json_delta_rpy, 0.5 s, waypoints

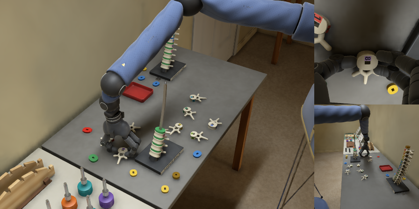R 857 -42 8, -15 3 -99, -97 18 15, 31, tips 0 -29 158, 15 26 160, -15 24 160. Base. Camera 597 1093 1183, 8 -78 -62, -99 -11 0

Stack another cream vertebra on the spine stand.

{"arm": {"position": {"x": -3.8, "y": -13.7, "z": 26.2}, "rotation": {"roll": -0.5, "pitch": 0.0, "yaw": 2.0}, "grip": 0.11, "thumb": {"thumb_x": 0.0, "thumb_y": 7.8, "thumb_z": -3.2}, "index": {"index_x": 0.0, "index_y": -5.8, "index_z": -1.7}, "middle": {"middle_x": 0.0, "middle_y": -4.0, "middle_z": -2.0}}, "base": {"forward": -0.1, "left": 0.0, "turn_left": 0.0}}
